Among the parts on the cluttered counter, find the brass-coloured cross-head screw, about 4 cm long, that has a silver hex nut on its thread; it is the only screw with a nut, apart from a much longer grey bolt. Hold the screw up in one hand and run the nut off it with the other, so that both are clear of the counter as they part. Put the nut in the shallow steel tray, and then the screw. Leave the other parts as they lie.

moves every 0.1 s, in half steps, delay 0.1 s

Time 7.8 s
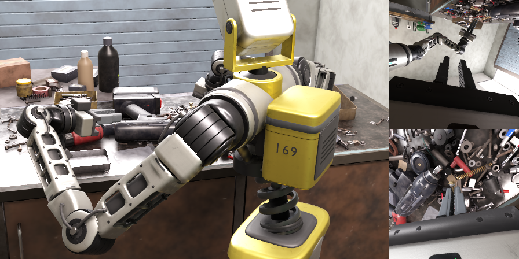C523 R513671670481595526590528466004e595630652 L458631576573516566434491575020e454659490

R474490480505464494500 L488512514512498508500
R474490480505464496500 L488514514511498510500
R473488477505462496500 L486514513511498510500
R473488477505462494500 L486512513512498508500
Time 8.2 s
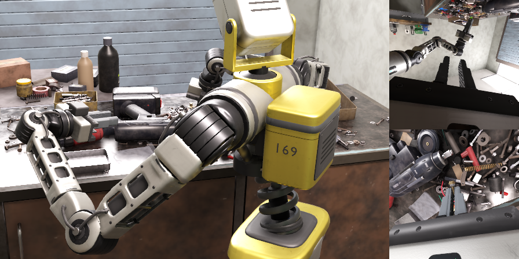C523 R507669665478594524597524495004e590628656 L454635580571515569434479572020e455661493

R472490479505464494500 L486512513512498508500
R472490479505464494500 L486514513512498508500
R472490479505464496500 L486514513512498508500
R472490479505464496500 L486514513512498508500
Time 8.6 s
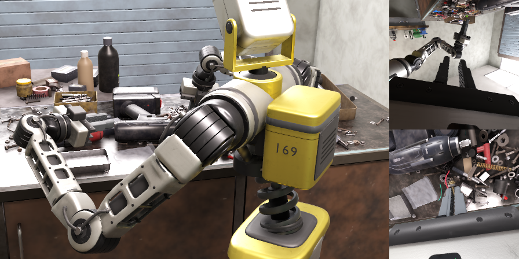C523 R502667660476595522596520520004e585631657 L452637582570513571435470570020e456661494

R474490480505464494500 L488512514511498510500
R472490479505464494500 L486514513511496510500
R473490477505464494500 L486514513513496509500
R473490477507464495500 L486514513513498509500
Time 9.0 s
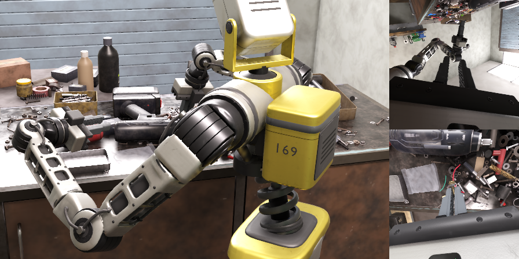C523 R496665656475595519588515545004e578635657 L449640585567512573436460566020e457662496

R472490477508464497500 L488512514512498508500
R472492477508464497500 L488512514512498508500
R472492477508464497500 L486514513512498508500
R470492476508464497500 L486514513511498510500
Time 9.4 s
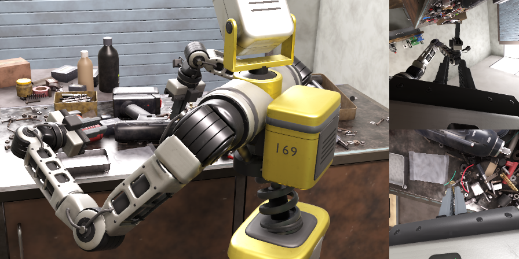C523 R489662650473595517571508570004e569638658 L446643588565509575438449560020e458663499

R471492474510464498500 L486512513511498510500
R471492474512464499500 L486512513512498508500
R471492474512464499500 L486514513512498508500
R469494473512464499500 L486514513512498508500
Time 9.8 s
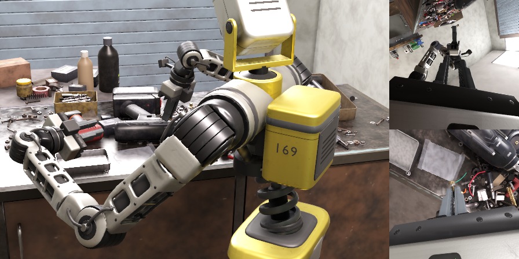C523 R483661645470594517549501587004e561639658 L443646591564506577441440554020e458662502

R469494473512464499500 L487512516512498508500
R471494474510464498500 L489512517512498508500
R471492474510464498500 L489512517512498511500
R471492474512464499500 L491514518512496511500
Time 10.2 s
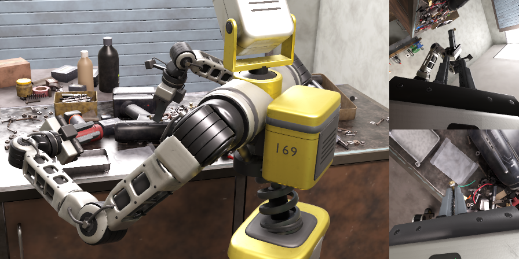C523 R477659639466593516524493597004e554639657 L441649595563504578444432548020e459662505

R469494473512464499500 L494514521512498508500
R471494474512466499500 L497512523510498507500
R471494474511466501500 L499510524508498506500
R469492473511464501500 L504508522506498505500
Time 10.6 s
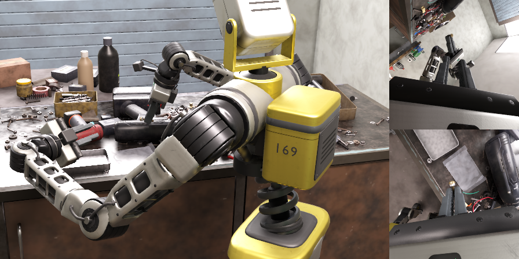C523 R470658634463592515498484599004e547639656 L439652599561501579448425541020e459662509

R469492473510464498500 L507504522
R469492473510464498500 L509502518502500501500
R471494474512464499500 L508502515502500501500
R471494474512464499500 L511502514
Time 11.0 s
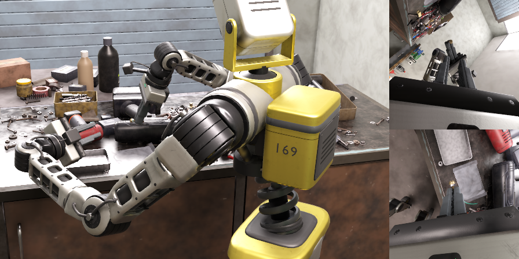C523 R464657629461591512475477594003e542638655 L441652603561500579449423539020e460661511

R471492474512464499500 L511500514
R471492474512464499500 L512500513
R472492472511464501500 L512500513
R471494474512466499500 L511500514
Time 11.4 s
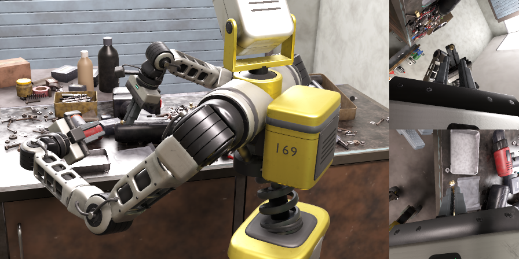C523 R458655623459591509451470582004e536636654 L443653606561500579450423539020e461662513

R469494473512466499500 L509500513
R471494474510466498500 L509500513
R477494479507472499500 L508500511
R485496486504480500500 L505500507
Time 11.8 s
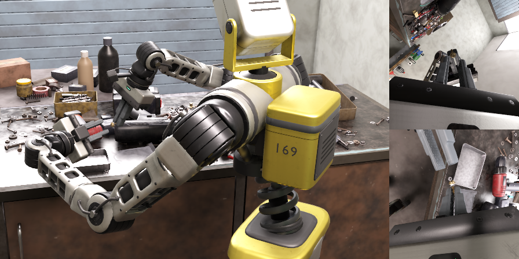C523 R452654617458590506432464564004e529634652 L445653609561500579449423539020e462662514

R492496494 L503500504
R496498498502498501500
R500500500
hold
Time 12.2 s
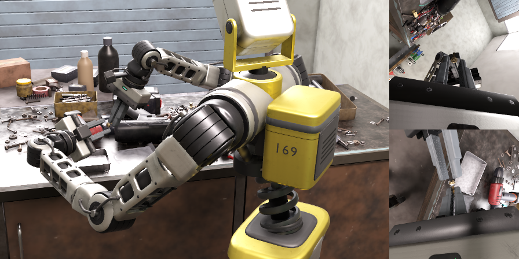C523 R449653616457590504427463557004e527633651 L446653610561500579450423539020e462662515

hold
L502500501
L504500505
L507500508
L506500510
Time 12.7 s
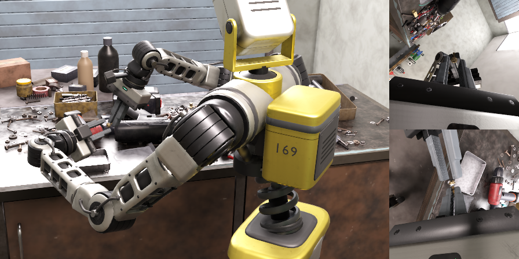C523 R450653615457590504427462557004e527633651 L446653610561500579450423539020e462662515

L504500509
L502500505
L501500503
hold
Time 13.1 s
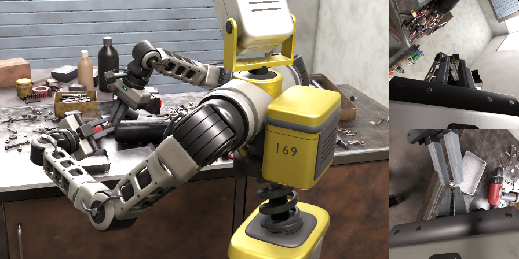C523 R450653615457590504427462557004e527633651 L447653612561500579450423539020e462662516

hold
L500500500500500500480
hold
hold
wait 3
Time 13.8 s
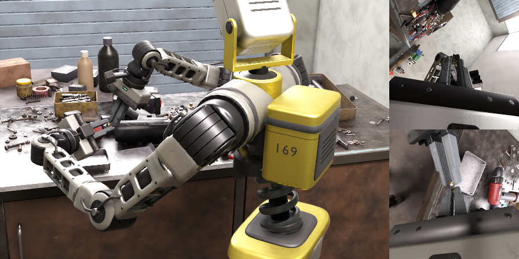C523 R450653616457590505427462557004e527633651 L447653612561500579450423539012e462662516

hold
hold
R500500500500498500516
hold
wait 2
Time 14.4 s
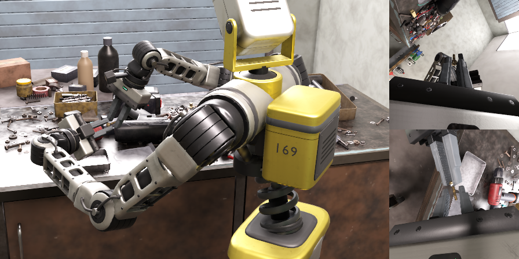C523 R450653615457590504426462556020e527633651 L447652612561500579450423539012e462662516

R500500500497500501500
R500500500490496506500
R499500497483492511500
R498500499477488518500
R499500497475486519500
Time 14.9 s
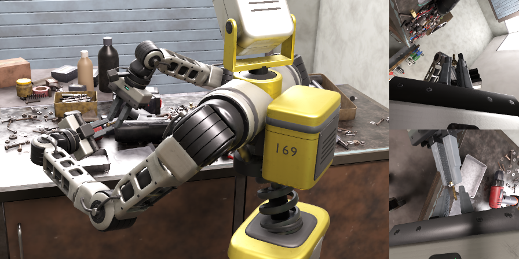C523 R449653615452587494426463556020e533636653 L447653612561500579450423539012e462662516

R499500497474486520500
R499498497474486520500
R498500499472488519500
R498500499471488521500
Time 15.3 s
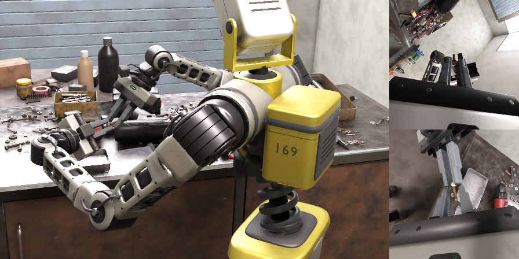C523 R449653615442578476426463556020e542639654 L447653612561500579450423539012e462662516

R498500499473486522500e541530494
R499498497474486520500
R499500497474486520500
R498500499474486520500
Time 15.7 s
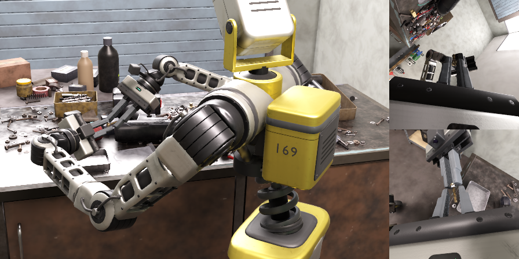C523 R449653614435562456426463556020e550645653 L447653612561500579450423539012e462662516

R498500499474488520500
R497498496472488519500
R499500497472486519500
R498500499474486520500
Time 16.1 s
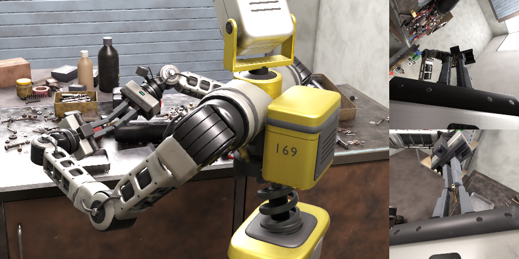C523 R449653614432538437426463557020e555653649 L447652612561500579450423539012e462662516

R499500497474486520500
R497500496474486520500
R497500496474486520500
R499500497477488519500
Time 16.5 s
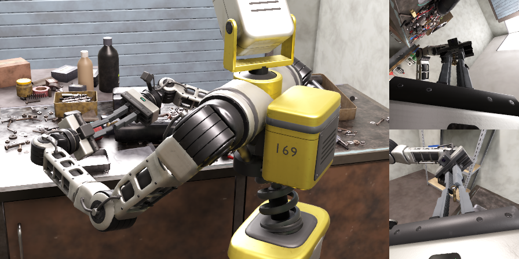C523 R448653614436515425426463556020e553660642 L447652612561500579450423539012e462662516

R501498498481492515500
R500498500489496508500
R500500500496498503500
hold
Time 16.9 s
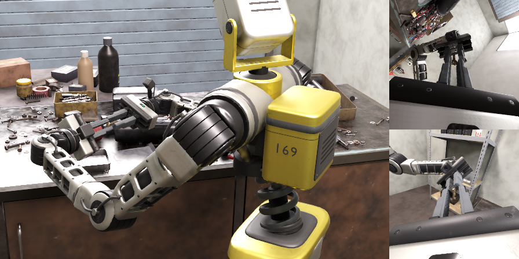C523 R448652613439500421427463557020e551663639 L447653612561500579450423539012e462662516

hold
R498500499472500463497
R498500499443500426500
R498502499433500412500
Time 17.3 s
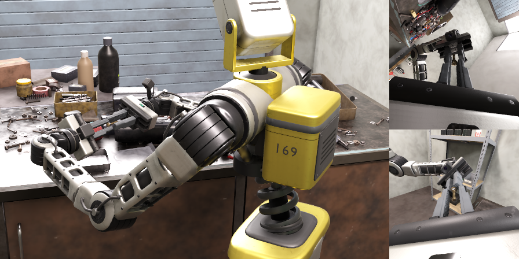C523 R448652613439500421423474559017e551663639 L447653612561500579450423539012e462662516

R501500498433500412500
R501500498433500412500
R500500500431500411500
R498500499431500411500
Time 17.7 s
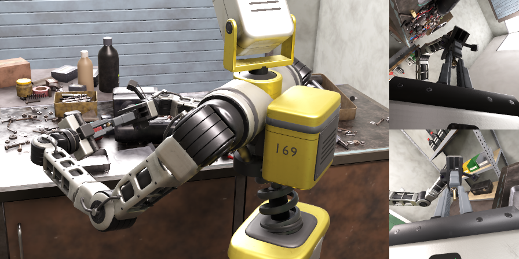C523 R448652613439500421433553552017e552659644 L447653612561500579450423539012e462662516

R498500499434498410500
R500500500433498412500
R500500500431500411500
R500502500432500409500
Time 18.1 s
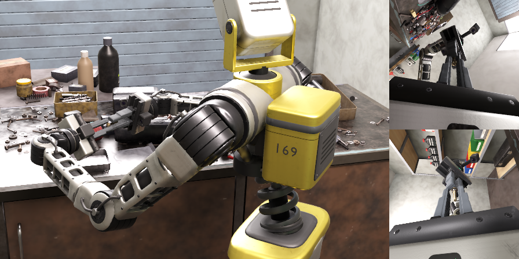C523 R448652613439500420485598511017e553654648 L447653612561500579450423539012e462662516

R498500499434500410500
R498500499433500412500
R501500498433500412500
R500500500433500412500
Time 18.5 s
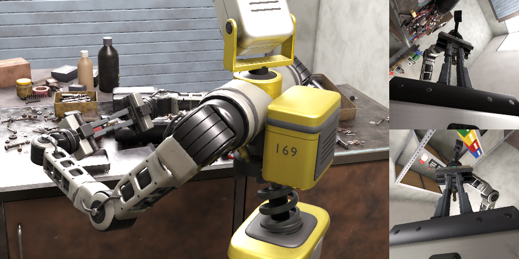C523 R448652613439500421554573458017e553647653 L447653612561500579450423539012e462662516

R500500500433500412500
R498500499431500411500
R499500497431500411500
R501500498433498412500
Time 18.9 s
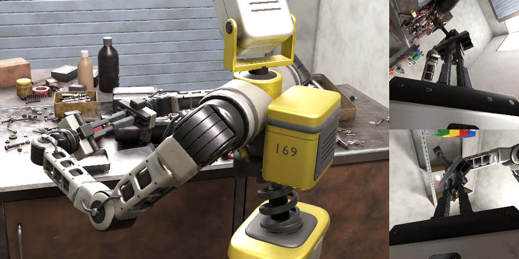C523 R447652613439500421579510439017e553643655 L447653612561500579450423539012e462662516

R500500500437498416500
R499500502460500446500
hold
hold
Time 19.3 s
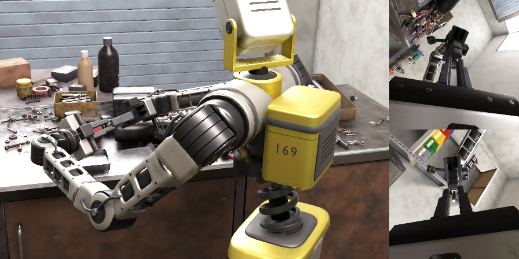C523 R447653613439500421566444449017e552638657 L447653612561500579450423539012e462662516

hold
R501500498500500500483
hold
R500500500
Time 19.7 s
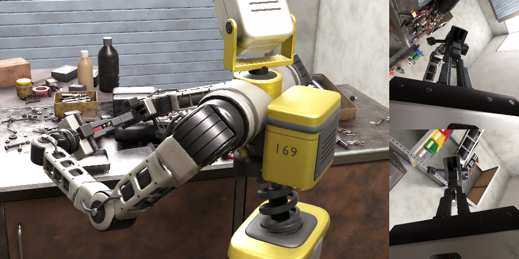C523 R447653612439500421565443450010e552638657 L447653612561500579450423539012e462662516

hold
R500500500514500521500 L500500500485500481500e505502503
R500500500540500554500 L500500500457500444500
R500500500559500577500 L500500500437500416500
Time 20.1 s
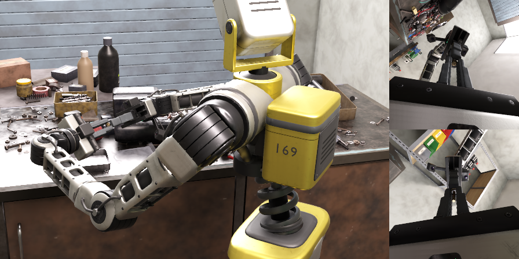C523 R447652612439499421571454446010e552639657 L447652612561500579442432545012e463662516

R498500499566500586500 L500500500430500408500
R498500499567500588500 L500500500429500406500
R500500500567500588500 L500500500428500407500
R500500500565500587500 L500500500428500407500e496498495
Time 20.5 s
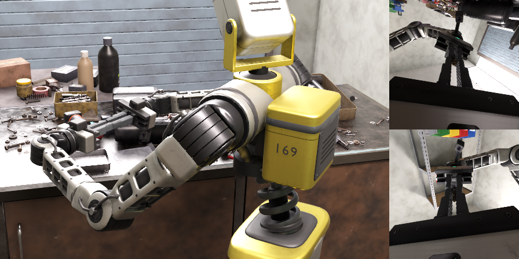C523 R447653613439500421575531442009e552644654 L447653612561500579421510560012e461661515

R501500498565500587500 L500500500428500407500
R501500498565500587500 L500500500431500406500
R501498498565500587500 L500498500430500408500
R501500498565500587500 L500500500428500407500
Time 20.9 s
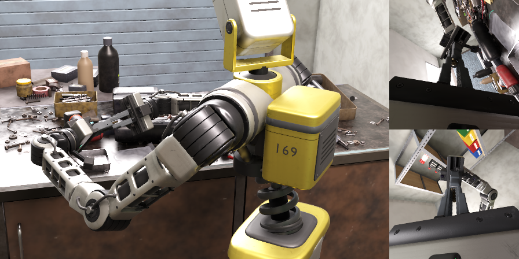C523 R447652613439500421527594479009e553651650 L447652612561500579461587530012e459660513

R501500498567500588500 L500500500428500407500
R499500497565500587500 L500500500428500407500
R499498497565498587500 L500500500430500408500e495494497
R500500500566500586500 L500500500430500408500
